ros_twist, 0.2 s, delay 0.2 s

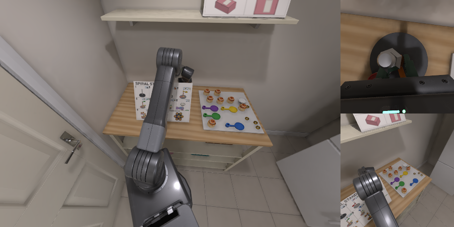R 652 -494 934, 48 -13 -87, -27 -96 0, 28. Base. Head -24 50. Camera -97 -35 1578, 59 -26 -77, -41 -91 0

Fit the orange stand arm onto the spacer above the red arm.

twist: {linear: {x: 0.000, y: 0.000, z: -0.004}, angular: {x: 0.00, y: 0.00, z: 0.00}}
gripper: {position: 0.043}
cmd_vel: {linear: {x: 0.000, y: 0.000}, angular: {z: 0.00}}
head: {pan: 0.00, tilt: 0.00}
